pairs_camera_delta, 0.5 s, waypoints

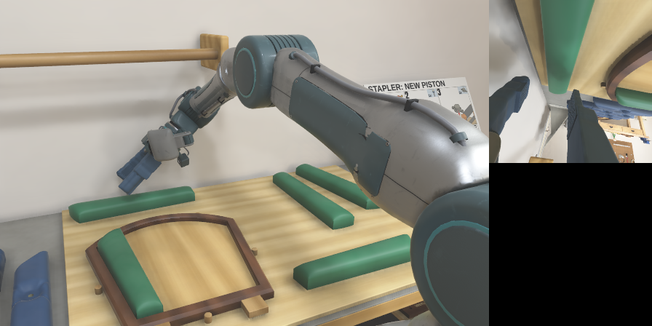R -271 54 937, -66 74 -9, 40 25 -88, 67. Base. Camera 446, 0 -94 -34

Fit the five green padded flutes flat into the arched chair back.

position x=+1 y=+36 z=+18 rotation rx=+0.9 ry=-2.7 rz=-2.2 | base forward=+0 left=+0 turn_left=+0.0
